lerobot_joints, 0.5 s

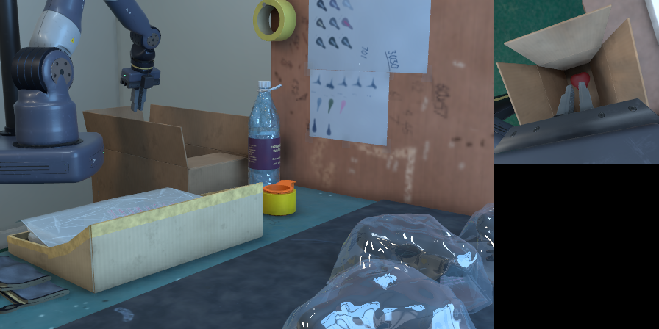R joints -59 32 99 25 44 91, 229 404 970, -18 26 -95, 76 65 4, 12. Torso joints 546. Camera 461 -1511 1186, 5 98 -21, 100 -5 -1
{"j1.pos": -58.8, "j2.pos": 32.1, "j3.pos": 98.9, "j4.pos": 24.7, "j5.pos": 43.6, "j6.pos": 90.7, "grip.pos": 11, "t1.pos": 546.4}

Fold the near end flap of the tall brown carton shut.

{"j1.pos": -68.8, "j2.pos": 33.0, "j3.pos": 92.3, "j4.pos": 14.3, "j5.pos": 45.8, "j6.pos": 108.3, "grip.pos": 11, "t1.pos": 546.4}
